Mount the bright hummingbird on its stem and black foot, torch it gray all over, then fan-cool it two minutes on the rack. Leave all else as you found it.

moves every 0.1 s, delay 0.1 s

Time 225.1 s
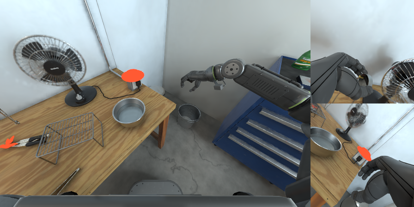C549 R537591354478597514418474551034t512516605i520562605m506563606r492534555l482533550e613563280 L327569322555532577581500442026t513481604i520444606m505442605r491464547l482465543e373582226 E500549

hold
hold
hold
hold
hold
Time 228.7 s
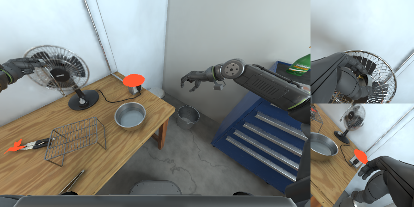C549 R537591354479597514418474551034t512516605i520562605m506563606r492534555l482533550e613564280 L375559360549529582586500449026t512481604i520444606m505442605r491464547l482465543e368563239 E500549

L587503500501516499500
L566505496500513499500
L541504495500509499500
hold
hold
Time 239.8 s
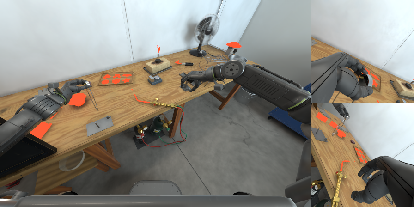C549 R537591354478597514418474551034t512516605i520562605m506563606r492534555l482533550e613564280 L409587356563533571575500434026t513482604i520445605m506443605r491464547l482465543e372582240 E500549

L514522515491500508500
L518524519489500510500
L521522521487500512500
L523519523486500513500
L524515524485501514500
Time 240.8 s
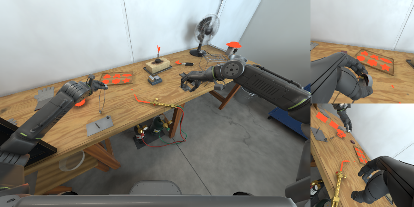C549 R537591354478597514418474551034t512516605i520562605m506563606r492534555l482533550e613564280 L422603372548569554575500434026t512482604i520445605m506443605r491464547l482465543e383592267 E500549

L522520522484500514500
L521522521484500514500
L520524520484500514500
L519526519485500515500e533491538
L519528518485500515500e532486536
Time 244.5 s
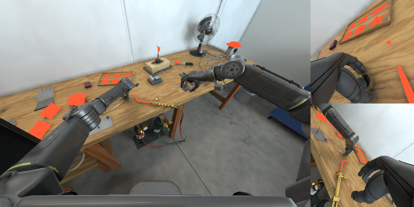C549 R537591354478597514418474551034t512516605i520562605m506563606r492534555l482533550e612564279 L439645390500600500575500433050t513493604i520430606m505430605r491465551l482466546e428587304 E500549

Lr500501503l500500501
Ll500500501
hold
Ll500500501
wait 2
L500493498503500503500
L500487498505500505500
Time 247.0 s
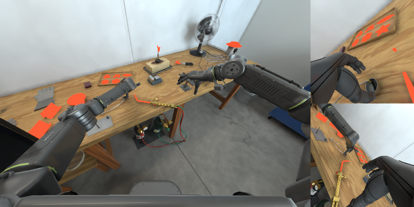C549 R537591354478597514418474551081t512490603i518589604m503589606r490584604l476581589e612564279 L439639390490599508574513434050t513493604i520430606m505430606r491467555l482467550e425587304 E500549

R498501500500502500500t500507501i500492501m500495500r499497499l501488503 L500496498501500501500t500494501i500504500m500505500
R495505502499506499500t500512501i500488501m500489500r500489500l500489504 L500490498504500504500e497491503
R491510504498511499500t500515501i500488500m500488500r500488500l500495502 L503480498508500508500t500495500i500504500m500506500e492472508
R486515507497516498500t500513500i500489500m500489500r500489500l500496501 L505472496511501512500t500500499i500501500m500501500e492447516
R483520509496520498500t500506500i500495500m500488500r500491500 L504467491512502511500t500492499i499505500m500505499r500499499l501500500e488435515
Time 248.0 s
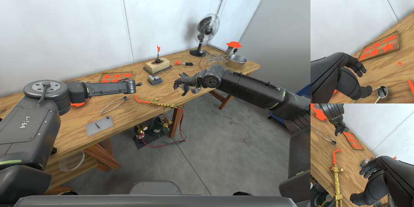C549 R528603360487599512444483581045t512512604i518568605m503570605r490569602l477571592e605565288 L443622383488595529564530429033t513483604i520437605m505438605r492466555l482467550e411559305 E500549

R480524513496526498500t500499500 L517474463503520484500e456481475
R480524513495526498500 L518473463503520484500e457485472
R480524513495525498500 L518473464503520483500e460493471
R480524512495525497500 L518473464503520483500e461497469
R480524512496525497500 L518473464504521483500
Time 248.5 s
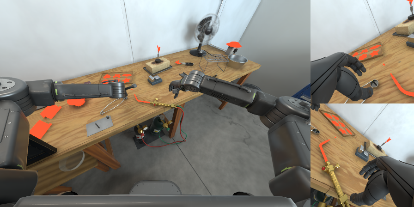C549 R522611364493599508471490595045t512511604i518568605m503568605r490569602l477571592e597569295 L449613371512594533551522417035t513484604i520436605m505437605r492466556l482467550e398553297 E500549

R480524512496525497500 L518472464504521484500
R481525512495526498500e457511521 L518473465505521484500
R481525512495525498500e456503521 L518472465504521484500
R482523512495524498500e457499519 L518474468504519485500
R485519510496520498500e460496517 L515478472504517487500
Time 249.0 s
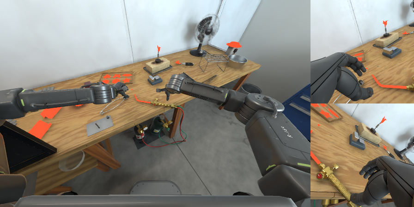C549 R514622370498600502506498600045t512511604i518568605m503568605r490569602l477571592e579573305 L458603357542586530530518406035t513484604i520436605m505437605r492466556l482467550e383553283 E500549

R489513507498515498500e469497512 L512483479503512490500
R494507504499509499500 L507489487502508494500
hold
hold
hold
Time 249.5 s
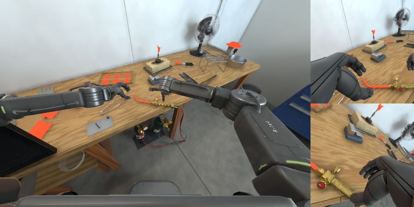C549 R511625372500600500520500598045t512511604i518568605m503568605r490569602l477571592e572572308 L461599352552581527521519404035t513484604i520436605m505437605r492466556l482467550e380554278 E500549

hold
L501499499
hold
hold
R502499499 L502499500
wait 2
L501500499
hold
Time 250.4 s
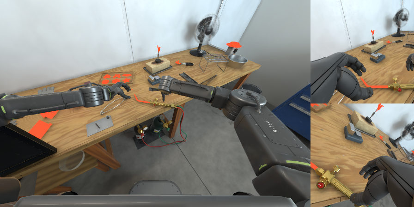C549 R511625372500600500520500598045t512511604i518568605m503568605r490569602l477571592e571572308 L461599352552581527520519404035t513484604i520436605m505437605r492466556l482467550e380554278 E500549

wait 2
R501504499t500501500i500498500m500498500r500498500l500499500
R501510499t500505500i500497500l500498500e497500501 L501499499
R500518500t500501500i500499500l500499500e494500502
R500525501e494501501
R500528501
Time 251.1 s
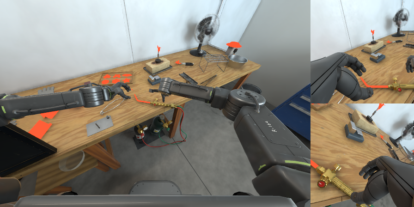C549 R511630372500600500520500598041t512513604i518566605m503567605r490567602l477569592e571573308 L461599352552581527520519404035t513484604i520436605m505437605r492466556l482467550e380554278 E500549

R500529500500499500500
R501527500
R501524500
R501521499
R500519499
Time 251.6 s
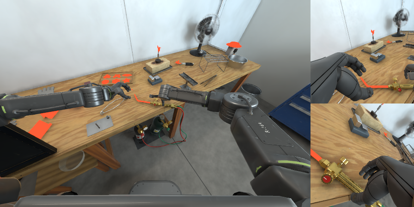C549 R511640373500600500519500598042t512512604i518567605m503567605r490567602l477569592e568577308 L461599352552581527520519404035t513484604i520436605m505437605r492466556l482467550e380554278 E500549

R500516499
R501513499
hold
hold
hold
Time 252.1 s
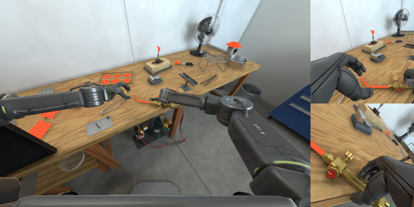C549 R511645373500600500519500598042t512512604i518567605m503567605r490567602l477569592e567579307 L461599352552581527520519404035t513484604i520436605m505437605r492466556l482467550e380554278 E500549

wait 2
Rt500505500i500495500m500495500r500495500l500496500
hold
Ri500495500m500495500r500494500l500496500
Rt500504500i500495500m500495500r500494500l500496500
Rt500504500i500494500m500494500r500494500l500496500
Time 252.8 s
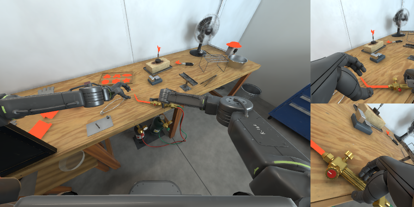C549 R511645373500600500519500598032t512517604i518561605m503561605r490561603l477565592e567580307 L461599352552581527520519404035t513484604i520436605m505437605r492466556l482467550e380554278 E500549

Rt500504500i500494500m500494500r500494500l500496500
Rt500504500i500494500m500494500r500494500l500496500
Rt500504500i500494500m500494500r500494500l500495500
Rt500504500i500498500m500499500r500494499l500495500
Rt500504500r500494499l500495500
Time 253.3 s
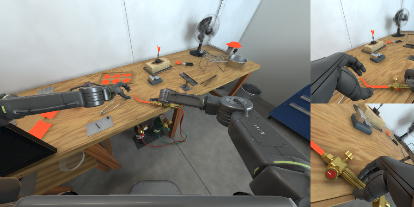C549 R511645373500600500519500598019t513522605i518553606m503553606r490553603l477558592e567580307 L461599352552581527520519404035t513484604i520436605m505437605r492466556l482467550e380554278 E500549

Rt500505499i500496499m500497499r500499499l500491500
Rt501514496i499491497m500494498r500497499
Rt502522492i499487495m500492497r500496498
Rt502523491i499487495
Rt502523491i500486495m501492497l501498500
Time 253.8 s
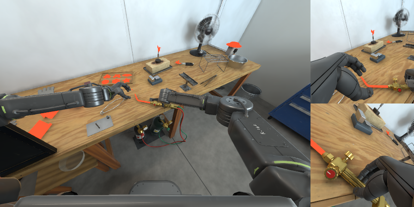C549 R511645373500600500519500598015t513524604i517551605m503551605r489550602l476548592e567580307 L461599352552581527520519404035t513484604i520436605m505437605r492466556l482467550e380554278 E500549

hold
Rr501497499
hold
hold
Rr500505500l501504500
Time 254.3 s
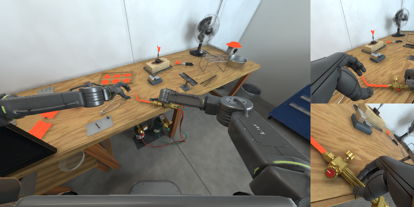C549 R511645373500600500519500598014t513525604i518551605m504551605r490550602l477546592e567580307 L461599352552581527520519404035t513484604i520436605m505437605r492466556l482467550e380554278 E500549

Rr501506500l500507501
Rr501506500l499509501
Ri499488496r501507501l500509501
Rr500508501l500509500
Rr499508501l501509500
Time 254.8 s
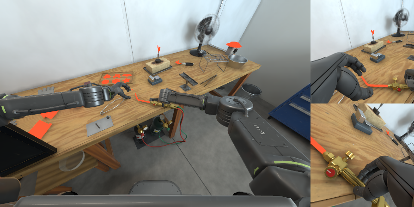C549 R511645373500600500519500598014t514525604i518552606m504551606r491557602l477556593e567580307 L461599352552581527520519404035t513484604i520436605m505437605r492466556l482467550e380554278 E500549

Rr499507500l501509499
Rr499507500
hold
hold
R500498499501500503500
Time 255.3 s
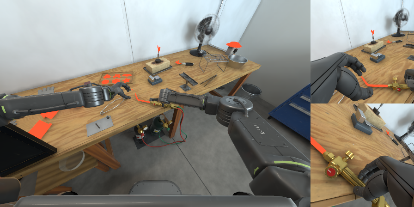C549 R511645373500600500519500598014t514526604i518552606m504552606r489570603l478567592e567580307 L461599352552581527520519404035t513484604i520436605m505437605r492466556l482467550e380554278 E500549

R499497499502500508500
R498495499503500514500
R497492500504500518500
R496491500504500521500e522505491
R496491500505500523500e522506490
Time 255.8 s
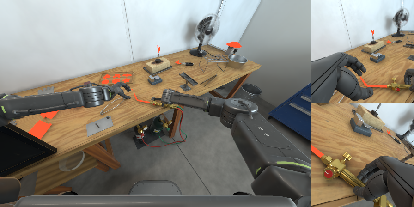C549 R510644373484599503519500598010t513528603i518550605m504551606r489570603l478568592e573581305 L461599352552581527520519404035t513484604i520436605m505437605r492466556l482467550e380554278 E500549

R497495499504500524500
R497499500504500524500t501513495i500496499r500503499l500501500
R496499500504500524500t502509496i500495498
R497498499505500524500
R497497498504500520500l500501500
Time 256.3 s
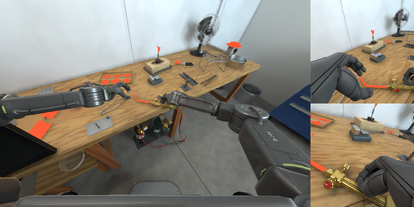C549 R507642373457590508519500598000t513540599i519545604m504546603r489572602l478568592e579584301 L461599352552581527520518404035t513484604i520436605m505437605r492466556l482467550e380554278 E500549

R498498498503500514500
R499499499
Rl500501500
hold
Rl500501500
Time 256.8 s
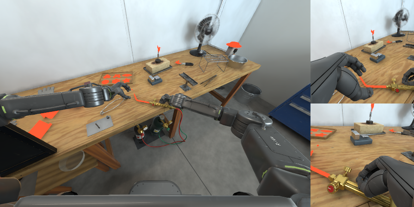C549 R506641374444582511519500598000t513541599i519545604m504545603r489573602l478570592e583588298 L461599352552581527520519404035t513484604i520436605m505437605r492466556l482467550e380554278 E500549

Rl500501500
Rr500492500l498498500
Rr498494501l499491501
Rr498490499l499491501
Rr499490498l499491500
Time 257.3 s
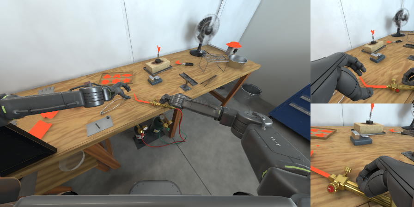C549 R506641374444582511519500598000t513541599i519545604m504545603r488567602l476565593e583588298 L461599352552581527520519404035t513484604i520436605m505437605r492466556l482467550e380554278 E500549

Rr500490498l500491500
Rr501491497l500491499
Rr501491497l501491499
Rr502491497l502492498
Rr501492496l503492498
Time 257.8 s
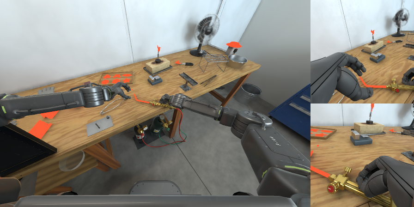C549 R506641374444582511519500598000t513541599i519545604m504545603r489551598l476551592e583588298 L461599352552581527520519404035t513484604i520436605m505437605r492466556l482467550e380554278 E500549

Rr501492496l503493497
Rr501492495l503493497
Rr501492495l503493497
Rr501493495l503493496
Rr501493495l503493496
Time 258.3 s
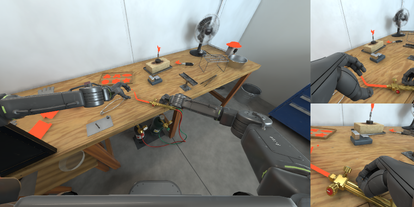C549 R506642374444582511519500598000t513541599i519545604m504545603r490539592l481539588e583588298 L461599352552581527520519404035t513484604i520436605m505437605r492466556l482467550e380554278 E500549

R501499499r501493494l503494496
Rr501495497l501498498
Rr501494494l502497497
Rr501494494l504495495
Rr501495493l503495495
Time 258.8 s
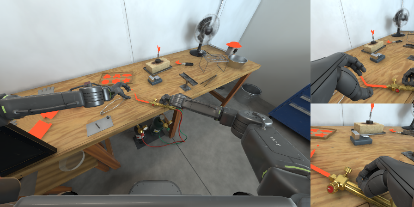C549 R506641374444582511519500598000t513541599i519545604m504545603r492530584l483531582e583588298 L461599352552581527520519404035t513484604i520436605m505437605r492466556l482467550e380554278 E500549

Rr501495493l503495494
Rr501496493l503496495
Rr500496493l503497495
Rr500496493l502498496
Rr500497493l502499497
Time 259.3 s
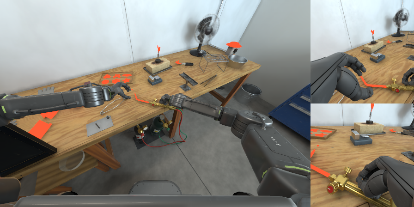C549 R506641374444582511519500598000t513541599i519545604m504545603r493522573l485524574e583588298 L461599352552581527520519404035t513484604i520436605m505437605r492466556l482467550e380554278 E500549

Rr500498494l502500497
Rl502500497
Rr500500496
Rl502500497
Rr500501497
Rr500501497l502501498
Rt501499500i499501500m499505502r499502504l501504504
R500495499t500481505i500510501m499511502r496527535l492532524
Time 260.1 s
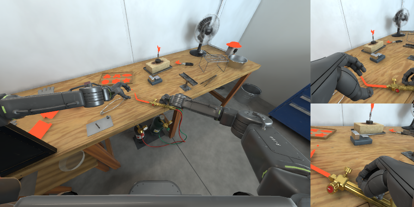C549 R506641374444582511519500598000t513541599i519546604m504545603r494521564l485523567e583588298 L461599352552581527520519404035t513484604i520436605m505437605r492466556l482467550e380554278 E500549

R500490499t500476505i499515501m500515501r495538537l491538524
R500485499500500498500t499479504i499515501m500514501r496536524l494534514
R501482498499501495500r499520506
R501484497498501489500r501509501l500508500
R502488496496502484500t500498500m500501500r501504501
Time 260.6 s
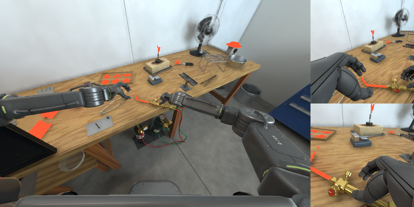C549 R506637374446584510519500598034t512516605i518563605m503563605r489561601l477563592e583587298 L461599352552581527520519404035t513484604i520436605m505437605r492466556l482467550e380554278 E500549

R501492496495503480500
R501494496495503479500
R501495496495503478500e478483516
R501495496495503478500e476482516
R502496496495503477500
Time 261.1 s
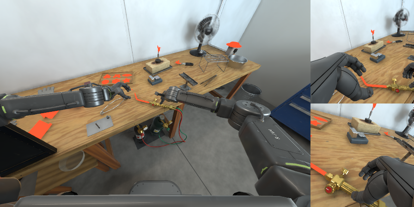C549 R508635372469595507523501597036t512515604i517563605m503564605r490564602l477566592e579581303 L461599352552581527520519404035t513484604i520436605m505437605r492466556l482467550e380554278 E500549

R502496496495503477500
R501497497495503479500
R501497497496502483500e476488510
R501498498497502488500
hold
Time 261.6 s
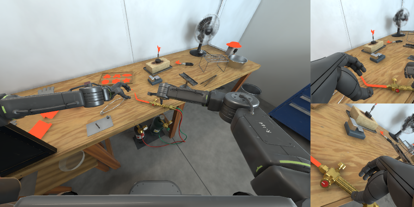C549 R509634371496600501527500596036t512515604i517563605m503564605r490564602l477566592e569576308 L461599352552581527520519404035t513484604i520436605m505437605r492466556l482467550e380554278 E500549

hold
hold
hold
R500503499e497498501
R500507498e496496502
R500513498e494498502
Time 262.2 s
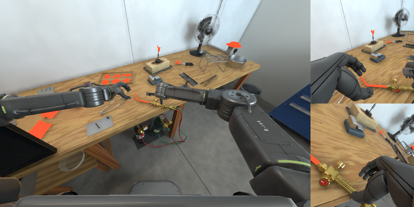C549 R509634371500600500527500596036t512515604i517563605m503564605r490564602l477566592e566574309 L461599352552581527520519404035t513484604i520436605m505437605r492466556l482467550e380554278 E500549

R500517498e494501501
R501519498e494505500
R501518498
R501517498500501500500
R501515498
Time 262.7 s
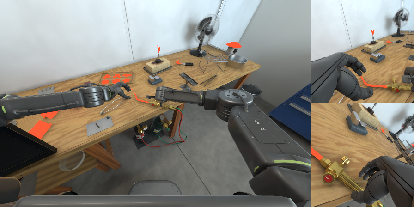C549 R509641371500600500527500596036t512515604i517563605m503564605r490564602l477566592e564575309 L461599352552581527520519404035t513484604i520436605m505437605r492466556l482467550e380554278 E500549

R500512499
R500509499
R501506499
R501503499
hold
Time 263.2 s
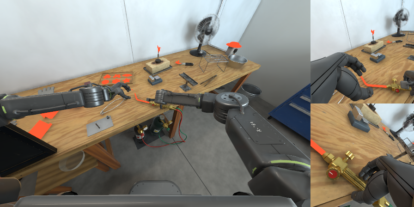C549 R509646371500600500528500596036t512515604i517563605m503564605r490564602l477566592e563577309 L461599352552581527520519404035t513484604i520436605m505437605r492466556l482467550e380554278 E500549

hold
hold
Rt500506500i500495500m500495500r500495500l500494500
hold
Ri500495500m500495500r500495500l500494500
Rt500504500i500495500m500495500r500495500l500495500
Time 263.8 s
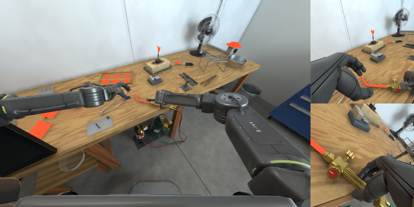C549 R509646371500600500528500596026t513520604i517558605m503559605r490559602l476560592e563577309 L461599352552581527520519404035t513484604i520436605m505437605r492466556l482467550e380554278 E500549

Rt500504500i500495500m500495500r500495500l500495500
Rt500504500i500495500m500495500r500495500l501495500
Rt500504500i500499500m500499500r500495500l501495500
Rt500504500r500495500l500495500
Rt500505499i500496499m500498499r500499500l500496500
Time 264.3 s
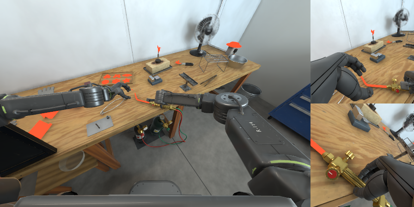C549 R509646371500600500528500596018t513524605i517555606m503555606r490553603l477552592e563577309 L461599352552581527520519404035t513484604i520436605m505437605r492466556l482467550e380554278 E500549

Rt501514495i500491497m500495498r500497499
Rt502522491i500487496m500493497r500495498
Rt502523491
Ri499488496m501493498l500499500
Ri499487496
